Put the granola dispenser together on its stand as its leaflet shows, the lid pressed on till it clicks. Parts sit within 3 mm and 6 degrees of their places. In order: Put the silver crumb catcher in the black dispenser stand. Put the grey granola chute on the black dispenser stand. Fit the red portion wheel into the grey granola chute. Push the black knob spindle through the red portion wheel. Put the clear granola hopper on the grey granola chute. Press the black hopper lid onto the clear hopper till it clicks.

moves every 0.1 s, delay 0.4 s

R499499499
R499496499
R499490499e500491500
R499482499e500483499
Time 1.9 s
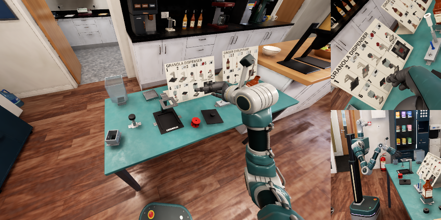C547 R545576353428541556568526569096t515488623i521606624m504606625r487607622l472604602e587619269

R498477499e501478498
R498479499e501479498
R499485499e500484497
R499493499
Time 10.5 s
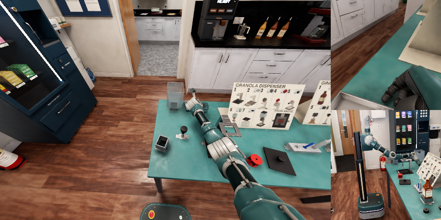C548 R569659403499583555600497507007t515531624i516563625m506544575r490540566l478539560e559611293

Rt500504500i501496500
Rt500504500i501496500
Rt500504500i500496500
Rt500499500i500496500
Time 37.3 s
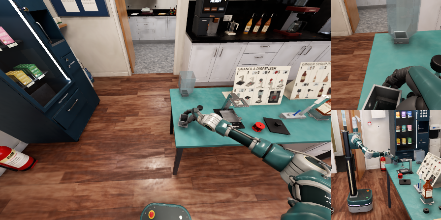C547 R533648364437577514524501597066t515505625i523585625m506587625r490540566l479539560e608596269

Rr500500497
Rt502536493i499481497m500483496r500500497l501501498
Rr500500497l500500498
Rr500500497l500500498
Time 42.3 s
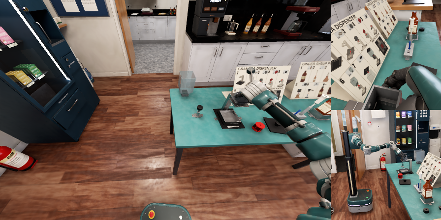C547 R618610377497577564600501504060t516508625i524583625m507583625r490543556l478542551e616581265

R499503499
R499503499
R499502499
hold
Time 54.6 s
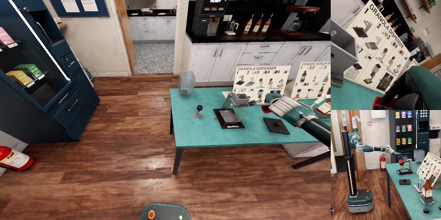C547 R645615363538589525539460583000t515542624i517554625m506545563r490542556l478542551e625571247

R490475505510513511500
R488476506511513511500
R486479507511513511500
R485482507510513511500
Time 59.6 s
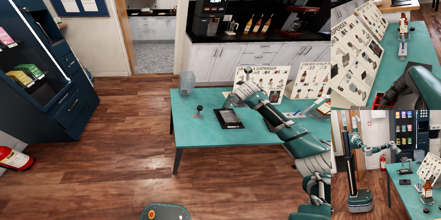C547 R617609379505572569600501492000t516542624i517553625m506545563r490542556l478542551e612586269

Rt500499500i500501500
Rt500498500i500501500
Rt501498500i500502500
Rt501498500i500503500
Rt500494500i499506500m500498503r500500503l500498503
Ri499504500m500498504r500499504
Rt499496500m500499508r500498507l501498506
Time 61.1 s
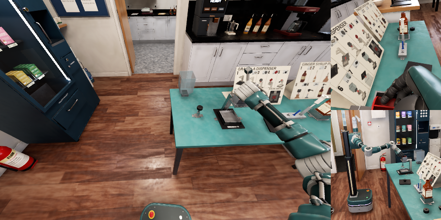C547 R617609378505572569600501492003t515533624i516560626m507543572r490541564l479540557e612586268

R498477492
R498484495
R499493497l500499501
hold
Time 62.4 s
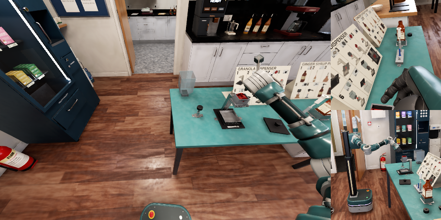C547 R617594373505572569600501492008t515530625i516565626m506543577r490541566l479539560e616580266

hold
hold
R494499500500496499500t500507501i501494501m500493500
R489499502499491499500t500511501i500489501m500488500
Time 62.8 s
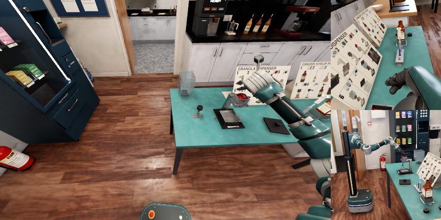C547 R617594373505572569600501492092t515490624i520600626m505595626r490541566l479539560e616580266

R484499503498486498500t500513501i500487501m500488500
R481499504497482498500t500512500i500489500m500488500
R479500504497481498500t499512500i500489500m500488500
R479501505498481498500t500502500i500501500m500499500
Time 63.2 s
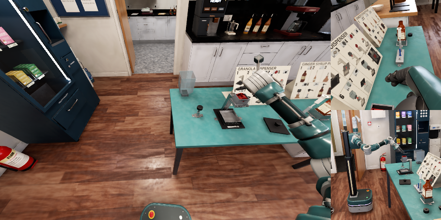C547 R616594373504572569600501494096t515489623i523604625m506605625r490541566l479539560e616580266

R478503505498481497500t500509500i500497500m500496500r500500498l500501499
R478504505497481497500t500504500i500497500m500496500r500499500
R478505506497481498500i500497500m500495500
R478506506497481498500i500496500m500497500r500500501l500500501e501497499
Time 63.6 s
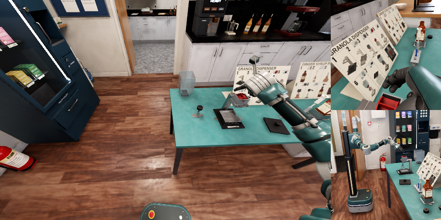C547 R609594375490575566599498517067t515506624i523588626m506588625r490541566l479539560e617579264

R478509506498481498500t500505500i500499500m500498500r500500499l501500500
R478510506498481498500t500499500m500499500r500501500l501500500
R477515506497481498500t500499500i500499500
R476516507497481497500
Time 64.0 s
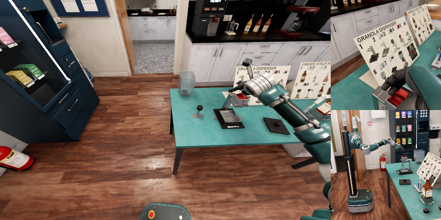C547 R599597377476578558590496542058t515512624i523585626m506584625r490540566l478540559e618579263

R477519507497481497500
R477520506498481498500
R478521506498481498500
R478522506498481498500
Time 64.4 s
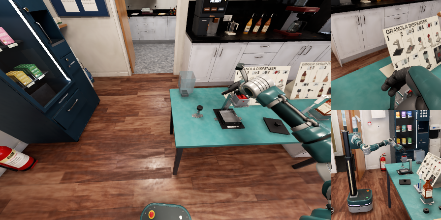C547 R590602380464581546575496566055t515512624i523583626m506582625r490540566l479540559e617580264

R478524506497481497500
R478525505497481497500
R479525505497481497500
R480525505498482498500
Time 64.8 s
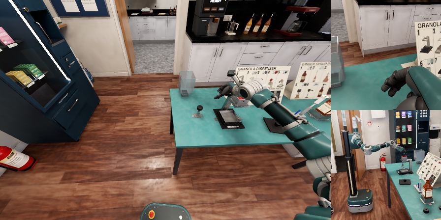C547 R581610382456584532555497584056t515512624i523582626m506582625r490541566l479540559e615582267

R482522504498485498500
R487516502499489498500
R492507500499494499500
R497502499
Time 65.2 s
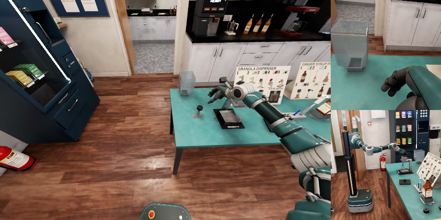C547 R572621384453587516530499595056t515512624i523582626m506582625r490541566l479540559e610585273

Re500497502
hold
hold
R496505499
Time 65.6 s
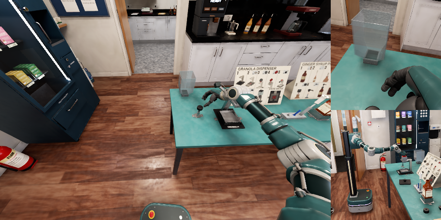C548 R567628385452588505513501599056t515512624i523582626m506582625r490541566l479540559e606588277

R493512499
R490520499
R490522499
R492521499
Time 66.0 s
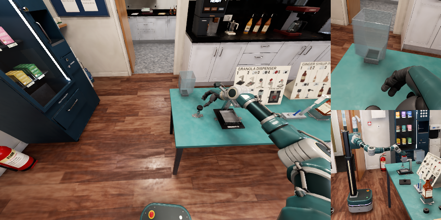C547 R567628385452588505513501599056t515512624i523582626m506582625r490541566l479540559e606587277

R495518499
R497514498
R498509499
hold
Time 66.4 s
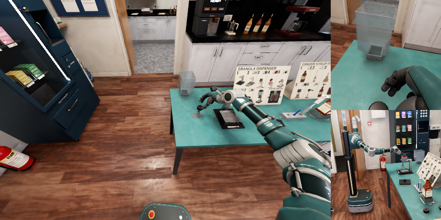C547 R564635385452588505513501599056t515512624i523582626m506582625r490541566l479540559e604590278

hold
hold
Rt500503500i500498500m500497500
Rt500505500i500496500m500495500
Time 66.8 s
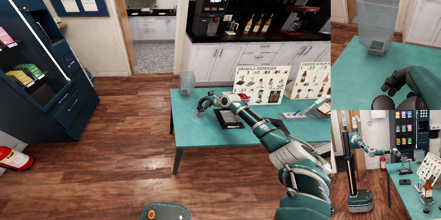C547 R562641385452588505513501599056t515512624i523582626m506582625r490541566l479540559e603593278

Ri500496500m500495500
Rt500504500i500495500m500495500
Rt500504500i500495500m500495500
Rt500504500i500494500m500495500
Rt500504500i500494500m500495500
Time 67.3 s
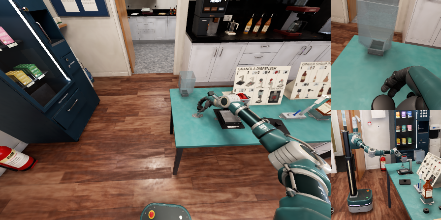C547 R562642385452588505513501599049t515515624i523580626m506579625r490541566l479540559e603593278

Rt500504500i500494500m500495500
Rt500504500i500493500m500495500
Rt500499500i500493500m501500500
Rt500506499i500496499m500497499
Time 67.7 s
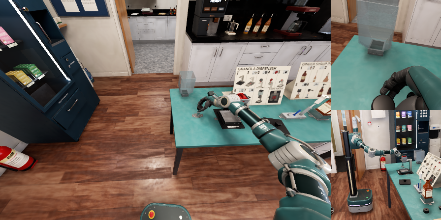C547 R563642385452588505513501599039t515519624i523573626m506573625r490541566l479540559e603593278

Rt501519496i499492497m500492497r500500498l500500498
Rt503530491i498488496m499487495r500500497
Rt502524494i499490497m500490496l500500497
Rt502524494i499488497m500489496r500500497
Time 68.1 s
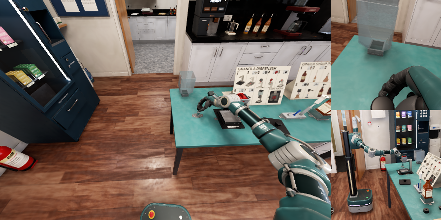C547 R563642385452588505513501599035t515519625i524567626m506570626r490541566l479540559e603593278

Rm500488496r500500497l501500498
Rt502525493l501501498
Rr500500497l500501498
Rt503526493i498487496m499487496l500500498
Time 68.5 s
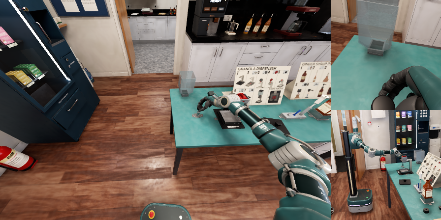C547 R563642385452588505513501599032t515522624i524568626m506569625r490540563l479540557e603593278

R499498499t503527492r499500497l500500498
R499491499i498486496m499487495l500500498
R499482499t503528491m500487495r500501498
R499472498t503529491m500486495l500501499
R499466498501499499500r500501499l500501499
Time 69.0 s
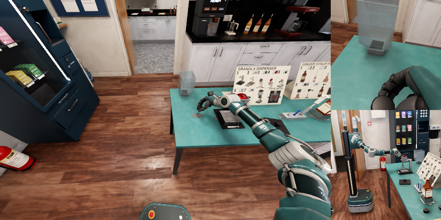C547 R563642385452588505513501599031t515522624i524567626m506569625r491540559l479540554e603593278

R500462495503496497500t503530491i497485496r499501499
R501464490506493494500t503530490i497485495e512485494
R503472486509491491500t503531490i497484495m499485494r500501499e515487488
R504482484510490489500r500502499
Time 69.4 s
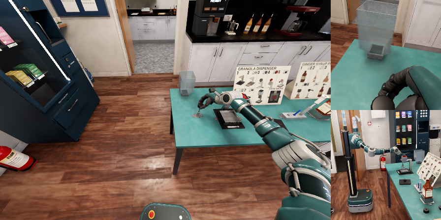C547 R563634385453588505513501599031t515522624i524567626m507569625r490541557l478541552e604591278

R504489483511489489500t503532489
R504493483511488489500
R505496483511488489500
R505496483511488489500
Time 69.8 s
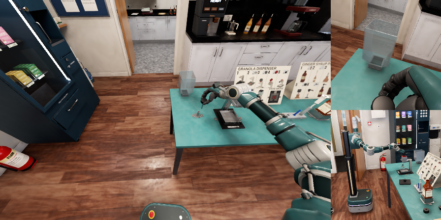C547 R564621381461591510503491600031t515522624i523567626m506569625r490542556l478541551e609585275

R504495483512489489500
R504495483512489488500
R505494483511488488500
R505493484511488489500
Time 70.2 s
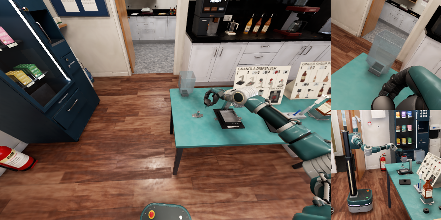C547 R567619375473594519484476596031t515522624i523567626m506569625r490543556l478542551e614583267

R505492484511489489500
R505491484511489489500
R506489485511489489500
R506488485511488488500
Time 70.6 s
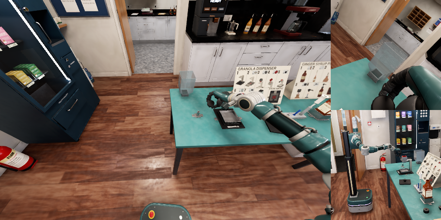C547 R570617369485594531464465586031t515522624i523567626m506569625r490543556l478542551e619581259

R507488486512488488500
R508489486512489489500
R512490486511489489500
R515492485511489488500
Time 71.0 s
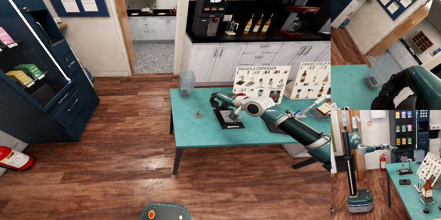C547 R573613364493589545445459573031t515522624i523567626m506569625r490543556l478542551e623577251

R519495485511488488500
R522499485511488488500
R526501486511488488500
R529503486511488488500
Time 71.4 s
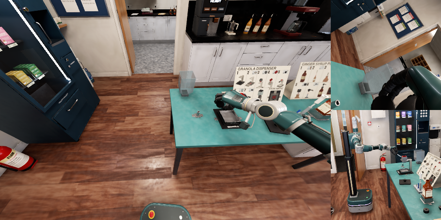C547 R578609359498581558428459556031t515522624i523567626m506569625r490543556l478542551e625573243

R534505486512489488500
R537507485512489488500
R536508486511489489500
R533507488510490490500
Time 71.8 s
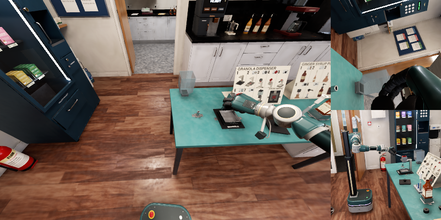C547 R588608354500571570414464536031t515522624i523567626m506569625r490543556l478542551e627570235

R534508489510490490500
R538509488510489489500e498515498
R534508491509491490500e497525501
R522507498506494493500e495530504
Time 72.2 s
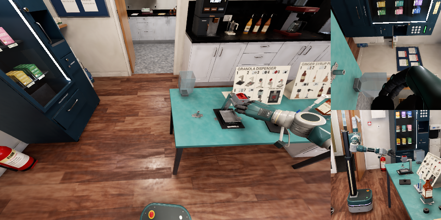C547 R603611349498559580405474517031t515522624i523567626m506569625r490543556l478542551e627567229

R509503504503497496500e496523508
hold
R499500500
hold
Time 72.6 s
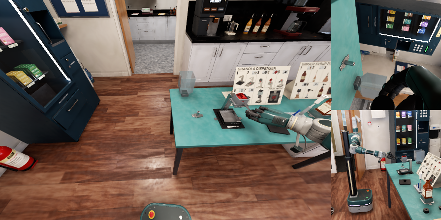C547 R617614346494548587401485501031t515522624i523567626m506569625r490543556l478542551e627571228

hold
R499499500
R497499501501499500500
R496499502e497511503
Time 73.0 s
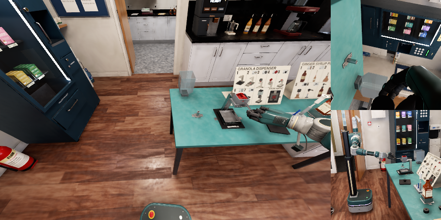C547 R619615347493547588401488499031t515522624i523567626m506569625r490543556l478542551e626576230

R496499503t502531489e497513505
R497500503e497513506
R498499504e497512506
R498499504e496513506
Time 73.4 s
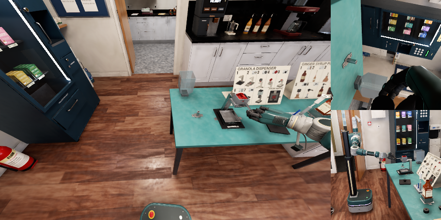C547 R618615347492547588401488498031t515522624i523567626m506569625r490543556l478542551e626577230

R498499505
R498499505
R498499505e496511508
R498499504500499500500e495513509
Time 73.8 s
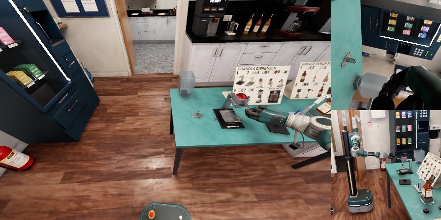C547 R618615349492547588401488498031t515522624i523567626m506569625r490543556l478542551e625581232

R499499504e495511509
R499499505e496508508
R498498505
R498499505
